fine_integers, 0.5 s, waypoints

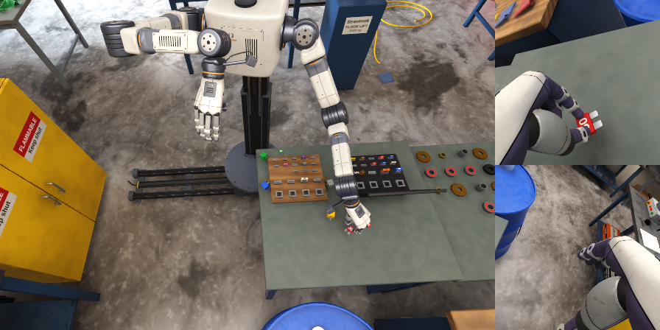R 521 19 1380, 0 0 -100, 100 0 0, 96, tips 15 -12 123, 21 106 124, 4 106 125, -13 107 122, -28 104 102. L 602 534 938, 0 0 -100, -60 -80 0, 1, tips 15 -39 125, 16 -65 126, 6 -44 63, -10 -42 56, -22 -42 51. Base. Camera 1008 240 2019, -48 -14 -86, -22 98 -4
52084,1904,137964,-22220,-22202,1,9600,1496,-1203,12307,2111,10564,12424,396,10632,12533,-1254,10667,12163,-2812,10436,10223,60205,53406,93791,-29768,9969,-56,120,1537,-3859,12455,1606,-6513,12557,641,-4445,6283,-969,-4165,5629,-2199,-4204,5097,0,0,0

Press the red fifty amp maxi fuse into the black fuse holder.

52004,1826,138004,-22226,-22198,1,9600,1492,-1200,12307,2112,10562,12425,393,10631,12533,-1256,10666,12164,-2813,10435,10224,57480,42563,94791,-27835,14600,-20,0,1679,-5325,11907,1786,-4984,12072,643,-4466,6267,-1069,-4365,5529,-2173,-4222,5071,17,-46,-3
